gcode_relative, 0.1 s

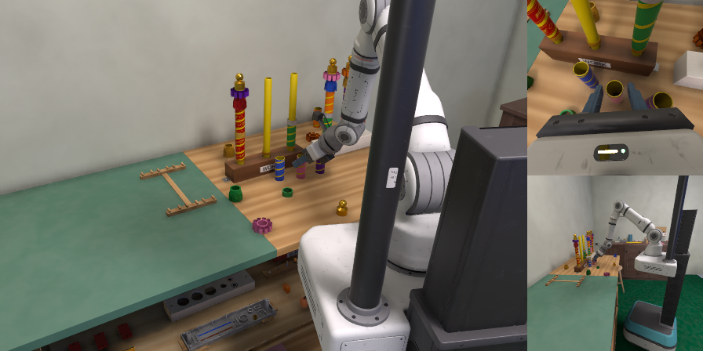R 642 98 839, 55 45 -71, 64 -77 0, 44. Base. Camera -639 410 1547, 85 -13 -50, -14 -99 1

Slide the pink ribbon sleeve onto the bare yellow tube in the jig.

G91 G1 X0.5 Y0.2 Z-0.3 A0.1 B0.0 C0.2 S24.8
